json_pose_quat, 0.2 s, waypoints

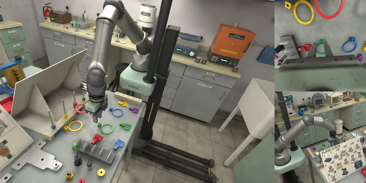R 76 567 60, 0 1 -100, 0 -100 -1, 24. Base. Camera -189 986 591, 18 -79 -58, -94 -32 14
{"arm": {"position": [0.076, 0.567, 0.060], "rotation": [0.003, -1.000, -0.001, 0.001], "gripper": 0.024}, "base": [0.000, 0.000, 0.000]}

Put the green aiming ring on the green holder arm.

{"arm": {"position": [0.068, 0.563, 0.050], "rotation": [0.003, -1.000, -0.001, 0.003]}}
